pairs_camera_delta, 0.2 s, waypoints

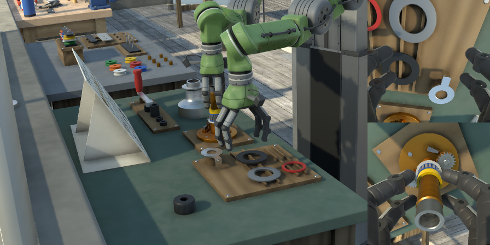R 93 -62 1806, 7 94 34, 18 -35 92, 30, tips 19 -23 146, 18 23 146, -18 24 147, -18 -23 147. L 151 42 1537, 7 94 34, -89 22 -40, 87, tips 19 52 146, 18 -52 147, -18 -52 147, -18 51 147. Base. Camera 686, -7 -94 -34

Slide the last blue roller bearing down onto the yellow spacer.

R: position x=-2 y=-29 z=-10 rotation rx=+0.2 ry=+0.0 rz=-0.2 thumb thumb_x=+0 thumb_y=+0 thumb_z=+0 index index_x=+0 index_y=+0 index_z=+0 middle middle_x=+0 middle_y=+0 middle_z=+0 ring ring_x=+0 ring_y=+0 ring_z=+0 | L: position x=+0 y=+0 z=+0 thumb thumb_x=+0 thumb_y=+0 thumb_z=+0 index index_x=+0 index_y=+0 index_z=+0 middle middle_x=+0 middle_y=+0 middle_z=+0 ring ring_x=+0 ring_y=+0 ring_z=+0 | base forward=+0 left=+0 turn_left=+0.0
